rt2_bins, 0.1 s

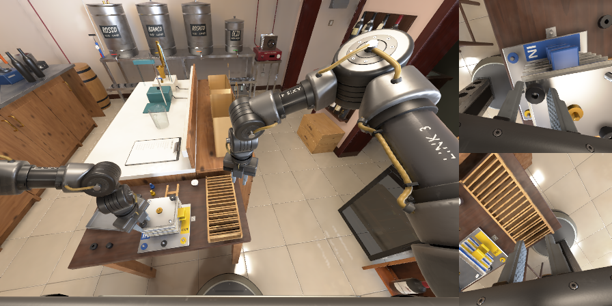R 464 -36 1121, 0 0 -100, -26 -97 0, 30. L 358 351 969, 0 0 -100, 96 -29 0, 36. Base. Head 0 46. Camera 131 1 1615, 70 0 -72, 0 -100 0

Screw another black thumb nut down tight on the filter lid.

0 128 128 128 128 128 128 186 128 128 128 128 128 174 172 128 128 128 128 128
